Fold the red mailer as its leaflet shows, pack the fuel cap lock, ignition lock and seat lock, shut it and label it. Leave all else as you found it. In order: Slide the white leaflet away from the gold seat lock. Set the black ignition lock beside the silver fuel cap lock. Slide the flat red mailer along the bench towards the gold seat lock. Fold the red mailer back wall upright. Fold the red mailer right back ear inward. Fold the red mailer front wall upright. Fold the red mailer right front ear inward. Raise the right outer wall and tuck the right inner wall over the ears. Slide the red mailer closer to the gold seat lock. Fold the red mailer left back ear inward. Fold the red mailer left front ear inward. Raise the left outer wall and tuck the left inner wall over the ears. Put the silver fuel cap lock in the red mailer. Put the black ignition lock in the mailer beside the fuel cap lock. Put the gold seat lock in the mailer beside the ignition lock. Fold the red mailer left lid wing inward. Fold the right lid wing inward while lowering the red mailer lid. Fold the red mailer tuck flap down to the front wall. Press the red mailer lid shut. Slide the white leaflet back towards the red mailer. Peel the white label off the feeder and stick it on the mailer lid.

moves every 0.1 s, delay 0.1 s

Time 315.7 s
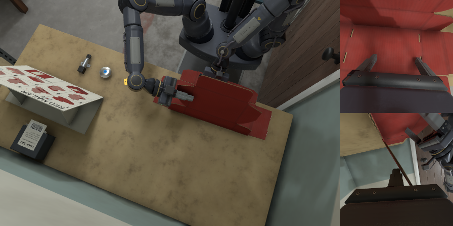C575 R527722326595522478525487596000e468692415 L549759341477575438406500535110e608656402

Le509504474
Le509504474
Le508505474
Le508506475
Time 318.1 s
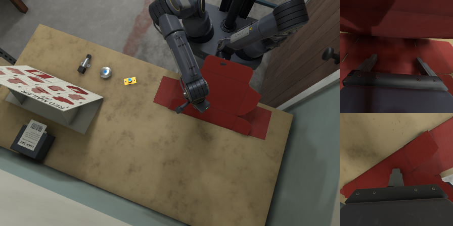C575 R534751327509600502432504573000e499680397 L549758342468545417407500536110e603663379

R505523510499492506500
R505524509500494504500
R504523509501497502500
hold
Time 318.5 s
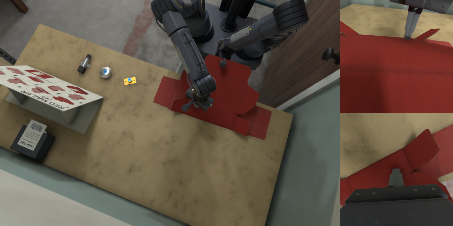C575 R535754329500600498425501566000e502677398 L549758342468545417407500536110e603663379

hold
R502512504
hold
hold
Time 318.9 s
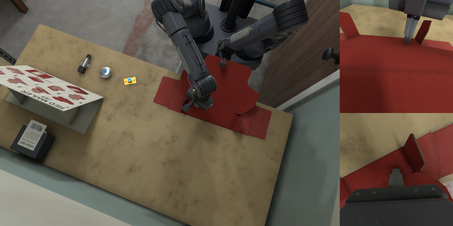C575 R535755330499600499424500565000e502678398 L549758342468545417407500536110e603663379

hold
hold
hold
hold
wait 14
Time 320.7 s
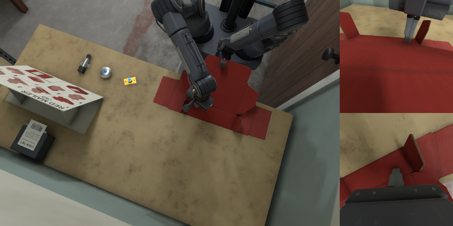C575 R535755330500600499424500565000e501678398 L549758342468545417407500536110e603663379

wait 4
R501508502503503497500
R500503500504506494500
R499495496506510491500
R497488492508515487500 L502507499504499499500
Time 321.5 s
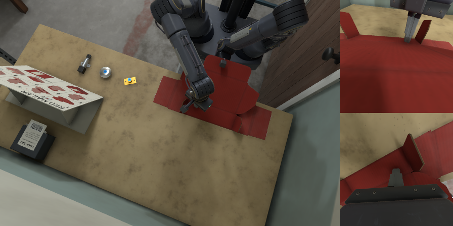C575 R535755329505600502428502569000e501679397 L549758343468545417407500536110e603663379

R495485488511520484500 L502507499508499497500
R492484486514523483500 L502507500514499494500
R490487485515524482500 L505504500522499491500
R489490486515523483500 L506499502527500489500
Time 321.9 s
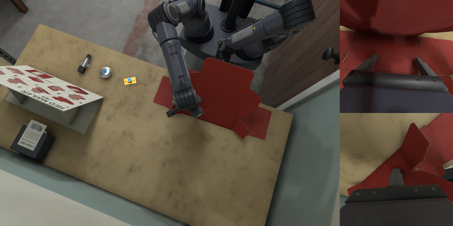C575 R532749324529595515451501587000e498685392 L549759342471556422406500535110e608662380

R488493485512521484500 L505492503524507487500e542495503
R486496484508517485540 L505485502518514486500e536498500
R482496481503515485540 L505485498511522484500e527500498
R477495476499514486540 L503492494505528483500e517503494
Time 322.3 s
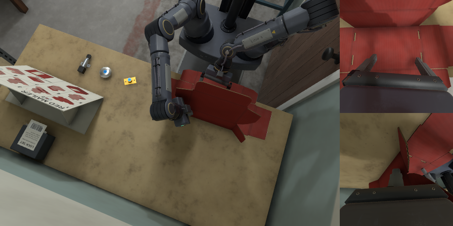C575 R525746316557581516478496598000e493698385 L552754342477583450415508552110e627659382

R471496473496515484540 L503497491502531483500
R467498473493516481540 L503498490502531483500
R467502480494518478540 L503498491502531483500
R473507490496519475500 L503498491501531483500
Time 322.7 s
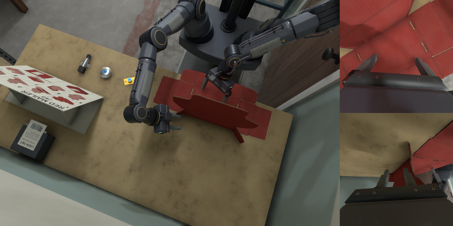C575 R512745305578563494503506600055e484710385 L552753338479591463450523583110e631662377

R478510497498520473500e453523530 L503498491501532483500
R479511500498520471500 L503498491502532482500
R486510502498516476500 L501502490502530484500
R494508505498510483500 L498507489502529486500
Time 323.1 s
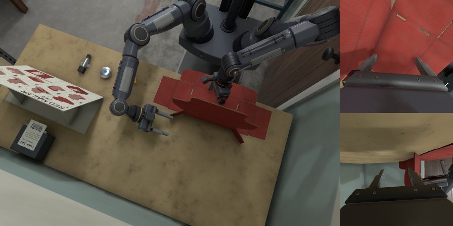C575 R504749304590532472529503596066e470718395 L553752334487595472492527596110e630664372

R500504505499505491500 L495512490502526489500
L493516491503522492500
R502500501500500499500 L493517493507516494500
L496515496513508494500
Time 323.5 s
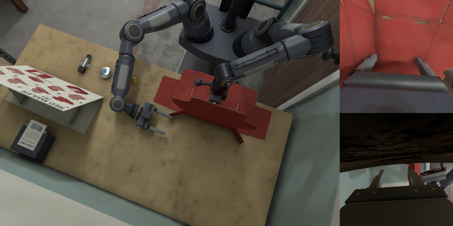C575 R503751305591521465536500593066e463722401 L551757331493598482530520593110e625670363

L499516496513503494500
L500513497509501496500
L501510497503500499500
hold
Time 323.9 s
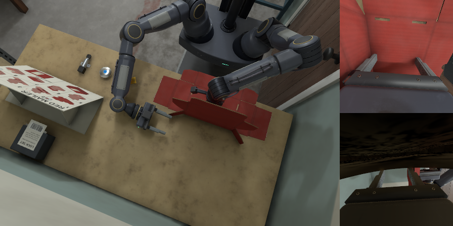C575 R503751305592520465535500594066e463722401 L550761330500600500536500593108e620677354

hold
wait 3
R501500499
hold
hold
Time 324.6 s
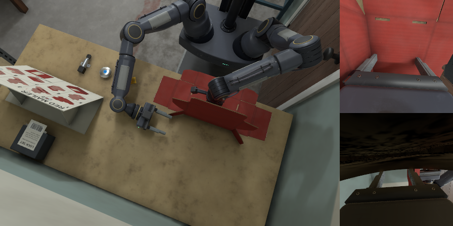C575 R503751305592521465535500594066e464723400 L550761330500600500536500593108e620677354

R501499500
hold
R502499502
R504499507
R508500514
R512500522
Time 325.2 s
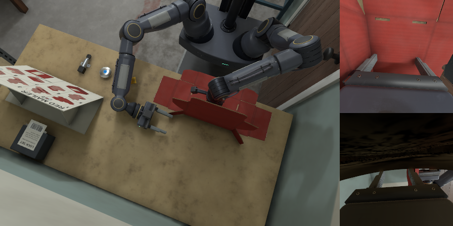C575 R504751307592521465535500594066e463722401 L550761330500600500536500593108e620677354

R515500526
R520501526500499501500
R524500521 L501508499500500500500
R528500518
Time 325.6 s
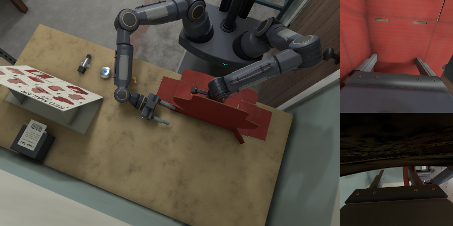C575 R509751318592521466535500594066e458715412 L550761329500600500536500593109e620677354

R529500512
R526500507
R527500502
R526499498
